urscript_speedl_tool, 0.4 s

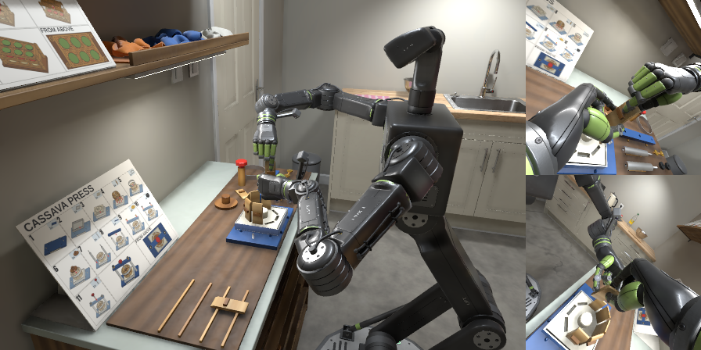R 27 462 1119, 0 96 -26, -2 -26 -96, 0, tips 16 37 124, 17 56 125, 6 44 69, -10 40 61, -21 40 55. L 26 494 1102, 1 26 97, 100 1 -1, 19, tips 16 -23 124, 15 -69 125, 7 -45 63, -10 -43 56, -22 -42 51. Base. Camera 699, 0 40 91, 100 0 0

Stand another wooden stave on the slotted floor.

speedl(in_tool([0.000, 0.000, 0.003, -0.01, -0.01, -0.03]), a=5) # right
rq_move(255) # right
set_thumb([0.000, 0.000, 0.000]) # right
set_index([0.000, 0.000, 0.000]) # right
set_middle([0.000, 0.000, -0.011]) # right
set_ring([0.001, 0.002, -0.010]) # right
set_little([-0.002, 0.000, -0.006]) # right
speedl(in_tool([-0.004, -0.003, -0.069, -0.02, -0.03, 0.01]), a=5) # left
rq_move(189) # left
set_thumb([0.000, 0.010, 0.001]) # left
set_index([0.000, -0.012, 0.000]) # left
set_middle([0.000, 0.003, 0.010]) # left
set_ring([0.001, 0.004, 0.006]) # left
set_little([-0.001, 0.002, 0.003]) # left
set_base([0.000, 0.000, 0.000])
